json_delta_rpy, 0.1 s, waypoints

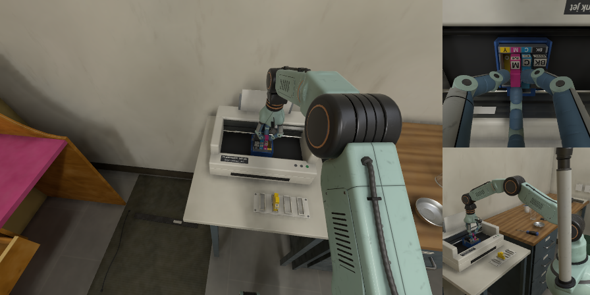R 617 107 146, -1 -1 -100, 49 87 -1, 17, tips 0 -18 146, 14 7 147, -14 8 146. Base. Camera 50 220 751, 62 8 -78, 13 -99 0

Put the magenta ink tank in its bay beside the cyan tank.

{"arm": {"position": {"x": 0.2, "y": -1.4, "z": 11.2}, "rotation": {"roll": 0.2, "pitch": 0.0, "yaw": 3.2}, "grip": 0.26, "thumb": {"thumb_x": 0.0, "thumb_y": -9.8, "thumb_z": 0.4}, "index": {"index_x": 10.3, "index_y": 6.3, "index_z": -0.6}, "middle": {"middle_x": -9.1, "middle_y": 5.3, "middle_z": 0.4}}, "base": {"forward": 0.1, "left": 0.6, "turn_left": 0.0}}
